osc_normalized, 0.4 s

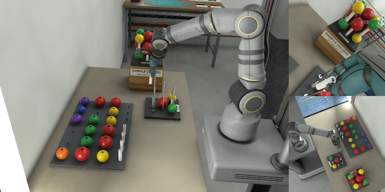R 398 -224 223, 6 8 -100, 1 -100 -8, 3, tips 12 29 104, 18 50 106, 4 40 104. Base. Camera 396 811 747, 3 -85 -53, -100 -6 4

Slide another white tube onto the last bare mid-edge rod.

[-0.226, -0.014, -0.197, -0.072, 0.054, -0.067, 0.99, 0.000, 0.000, 0.000, 0.000, 0.000, 0.000, 0.000, 0.000, 0.000, 0.000, 0.000, 0.000]
